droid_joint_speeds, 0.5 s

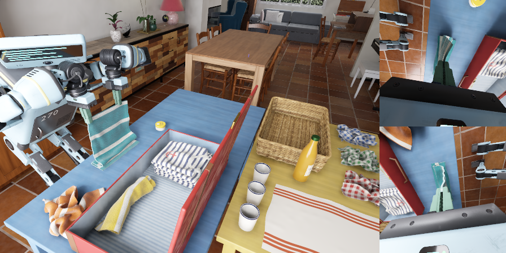R joints 144 32 -80 110 109 -98 -9, 448 -100 221, 9 6 -99, -100 -1 -9, 4. L joints 144 30 -79 110 108 -99 -7, 447 86 222, 10 -7 -99, 99 1 10, 3. Torso joints 287. Base. Camera 1166 -675 740, -35 77 -54, 90 44 4

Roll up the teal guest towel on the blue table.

[-0.25, -0.09, -0.19, -0.27, -0.12, 0.07, -0.23, 0.94, -0.24, -0.08, -0.20, -0.28, -0.11, 0.07, -0.25, 1.00, -0.002, 0.000, 0.000, 0.000]
